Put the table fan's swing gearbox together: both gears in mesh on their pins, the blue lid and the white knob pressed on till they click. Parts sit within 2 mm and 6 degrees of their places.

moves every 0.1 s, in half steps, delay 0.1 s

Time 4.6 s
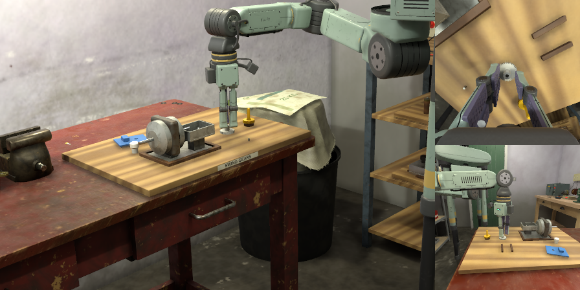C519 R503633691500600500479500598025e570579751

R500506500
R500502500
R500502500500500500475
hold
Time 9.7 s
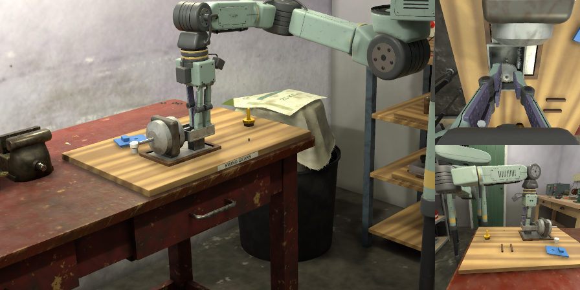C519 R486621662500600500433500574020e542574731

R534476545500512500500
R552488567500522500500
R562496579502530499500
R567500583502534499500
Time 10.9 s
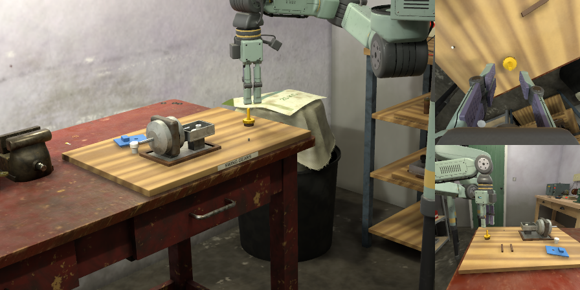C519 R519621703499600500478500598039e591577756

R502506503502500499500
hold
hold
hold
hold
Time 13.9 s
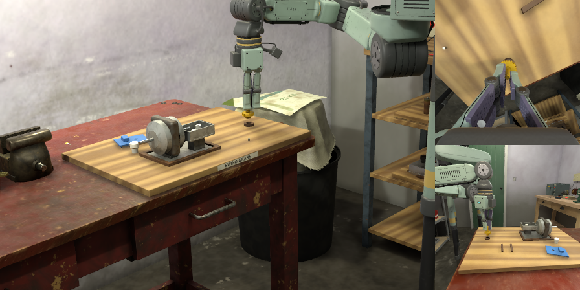C519 R518624703500600500477500597006e589579756

R446472430500476500500
R439472422500472500500
R439472422500470500500
R439474422498470501500
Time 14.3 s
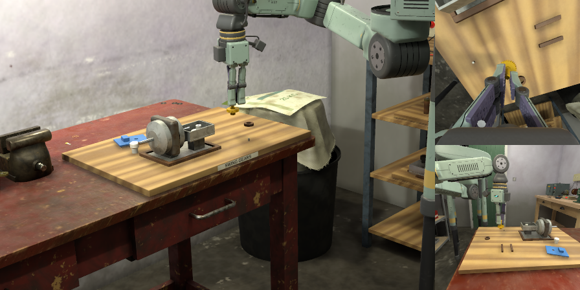C519 R507618689501600500461500592006e570574750

R439476422499470503500
R436474422499470503500
R439476422500472500500
R442488428498478501500
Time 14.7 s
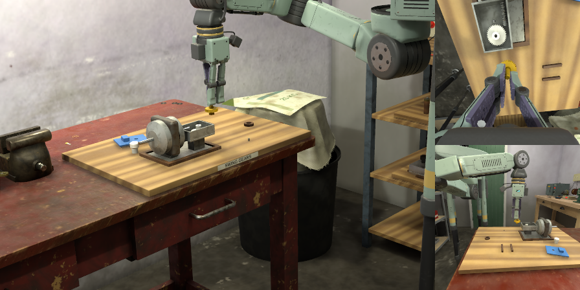C519 R493612672500600500442500581006e551570738

R451502439499486503500
R467514461499492503500
R484520482
R495516496
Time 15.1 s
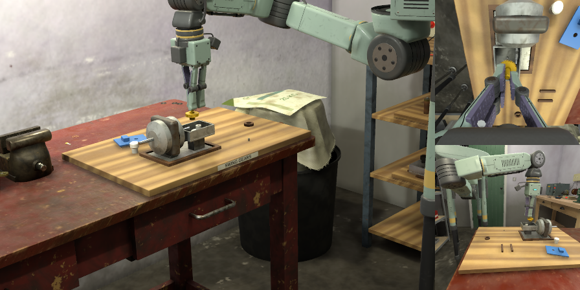C519 R483612659500600500432500574006e539569727

hold
R500500500
hold
R500500500
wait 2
R501504502
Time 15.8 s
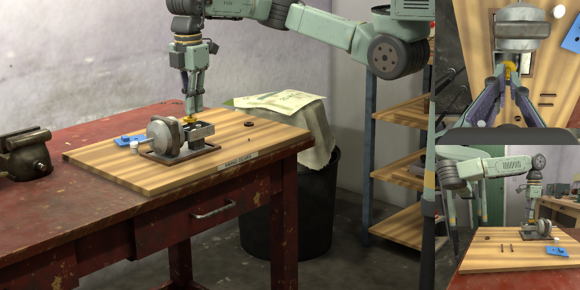C519 R482614658500600500432500574006e539570727

R501508502
R500514500
R500518500
R500520500
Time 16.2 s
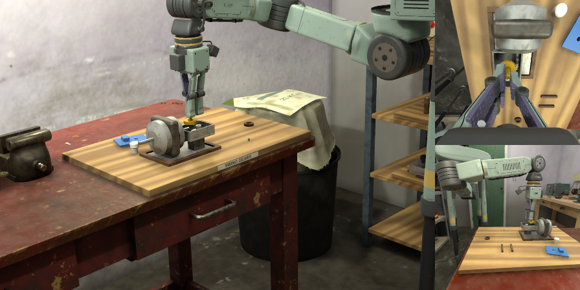C519 R482616658500600500432500574006e539571727

R500518500
R500514500
R500512500
R500510500
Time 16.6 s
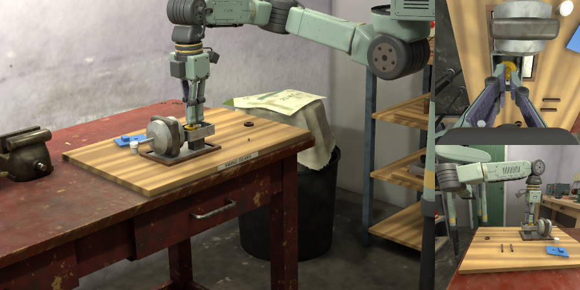C519 R483619658500600500432500574006e539573728

R500508500
R500506500
hold
hold
R500502500500500500512
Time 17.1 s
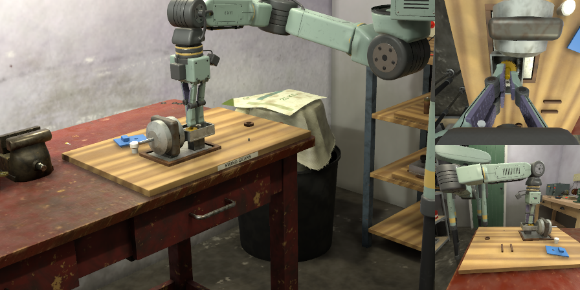C519 R482621658500600500432500574006e539574728

hold
hold
hold
hold
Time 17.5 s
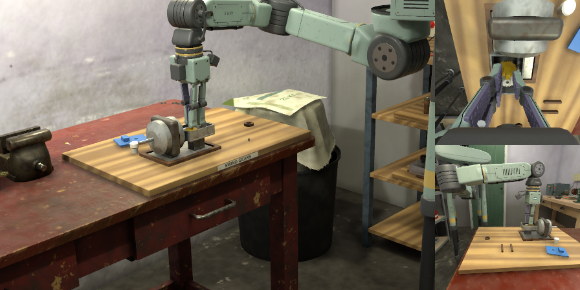C519 R482621659500600500432500574019e539574728

hold
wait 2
R500476500
R498454501500504500540
R495444503500528500540
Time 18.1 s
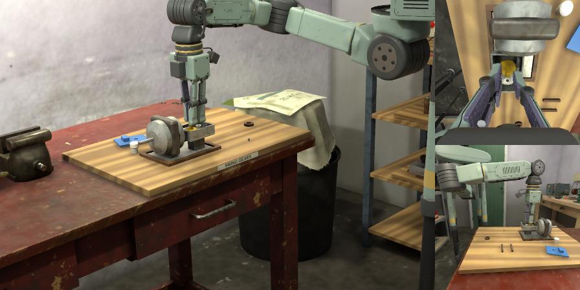C519 R482616659500600500433500574019e539571727

R489446505500556500540
R476460510500576500500
R463474516500586500500e499464482
R457492517500590500500
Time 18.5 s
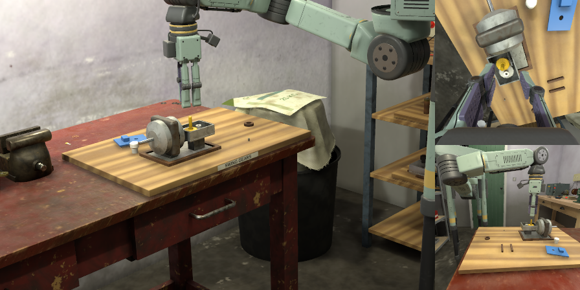C519 R479608660500600500471500596046e539566725

R458504516500588500500
R460512515500590500500
R463514516500588500500
R464514515500588500500
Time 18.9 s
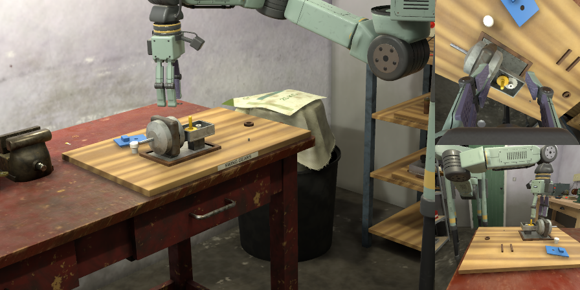C519 R470609664500600500535500593059e538562722

R466514514501588502500
R466512514501590502500
R466512514501590502500
R466514514500588500500
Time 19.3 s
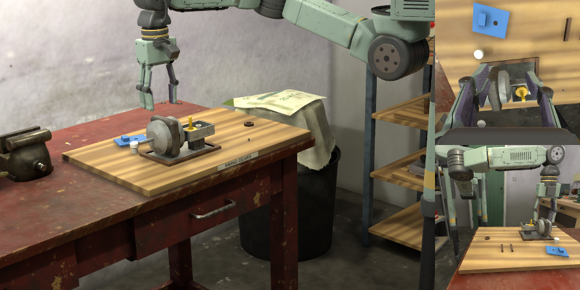C519 R462611667500600500586500552059e536560719

R466514514500588500500
R462514514501590502500
R463514516501590502500
R463514516501588502500
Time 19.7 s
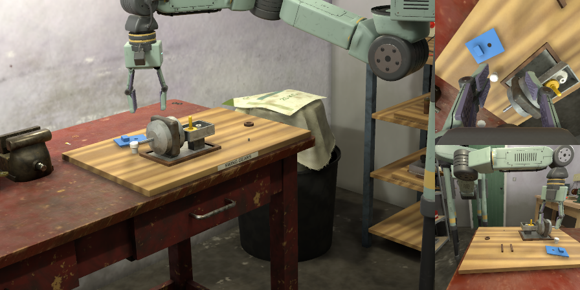C519 R455614670501600500599500489059e533560714

R463516516501588502500
R460522515499588503500
R457528517499588503500
R455538518500580500500
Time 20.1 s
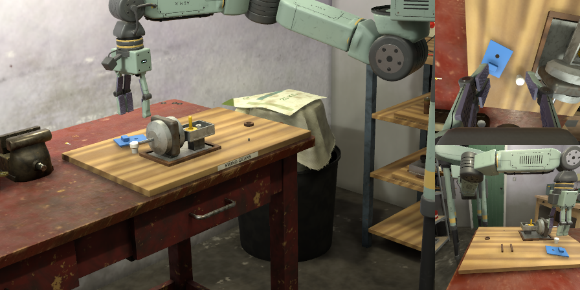C519 R446618673500600500571500430059e530562709

R460546515500562500500
R474546511501536502500
R487536506501514502500
R496518500
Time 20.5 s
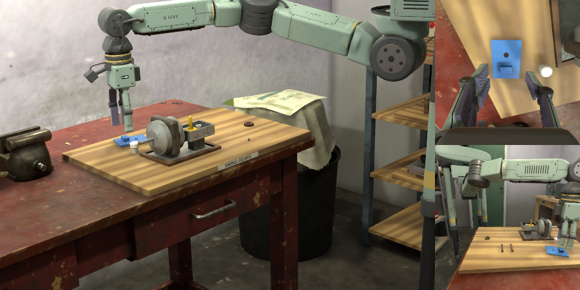C519 R439628676500600500540500408059e525567704

R498508501
hold
hold
hold
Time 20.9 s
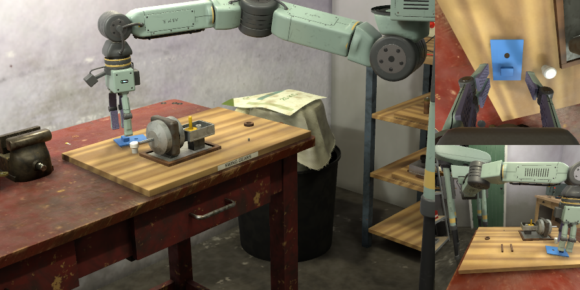C519 R439629676500600500540500408059e525569704

R500510500500498500478
R499520503
R499524503500498500500
R500520500
R500512500
